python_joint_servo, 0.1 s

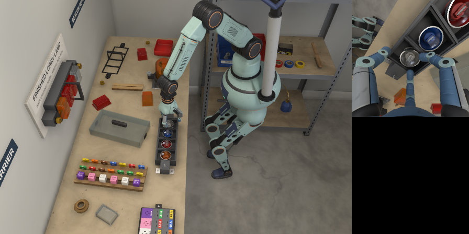R joints -29 33 105 -6 34 31, 408 243 63, 0 1 -100, 100 5 0, 60, tips 0 -56 150, 25 14 146, -26 14 146. Torso joints 271. Base. Camera 506 1306 1323, -8 -65 -76, -99 12 0
arm.servo_j([-0.506, 0.577, 1.840, -0.099, 0.599, 0.533])
arm.gripper.move(0.060)
arm.move_thumb(0.000, -0.056, 0.150)
arm.move_index(0.025, 0.014, 0.146)
arm.move_middle(-0.026, 0.014, 0.146)
torso.move(0.271)
base.move(0.000, 0.000, 0.000)

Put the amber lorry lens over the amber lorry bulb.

arm.gripper.move(0.072)
arm.move_thumb(0.000, -0.073, 0.148)
arm.move_index(0.027, 0.015, 0.146)
arm.move_middle(-0.026, 0.015, 0.147)
